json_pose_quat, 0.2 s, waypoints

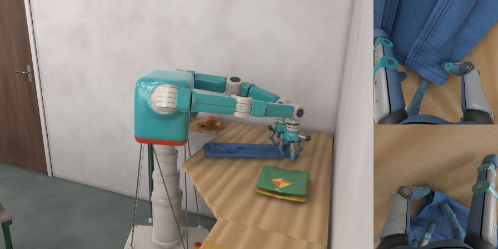R 610 -78 13, 0 -2 -100, -99 13 0, 33, tips 0 -24 123, 92 0 112, 0 22 122, -96 0 109. L 595 64 14, 0 0 -100, -99 12 0, 33, tips 0 23 122, 93 0 111, 0 -24 124, -96 0 109. Base. Camera 197 -1480 564, -6 96 -28, 100 6 0
{"right": {"position": [0.610, -0.078, 0.013], "rotation": [0.007, 0.659, -0.752, 0.004], "gripper": 0.033, "thumb": [0.000, -0.024, 0.123], "index": [0.092, 0.000, 0.112], "middle": [0.000, 0.022, 0.122], "ring": [-0.096, 0.000, 0.109]}, "left": {"position": [0.595, 0.064, 0.014], "rotation": [0.001, -0.661, 0.750, 0.002], "gripper": 0.033, "thumb": [0.000, 0.023, 0.122], "index": [0.093, 0.000, 0.111], "middle": [0.000, -0.024, 0.124], "ring": [-0.096, 0.000, 0.109]}, "base": [0.000, 0.000, 0.000]}

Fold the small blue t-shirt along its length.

{"right": {"position": [0.612, -0.077, 0.010], "rotation": [0.005, 0.657, -0.754, 0.001], "thumb": [0.000, -0.022, 0.123], "index": [0.096, 0.000, 0.108], "middle": [0.000, 0.022, 0.124], "ring": [-0.097, 0.000, 0.109]}, "left": {"position": [0.597, 0.065, 0.009], "rotation": [-0.015, -0.662, 0.750, 0.018], "thumb": [0.000, 0.022, 0.123], "index": [0.096, 0.000, 0.108], "middle": [0.000, -0.022, 0.123]}}
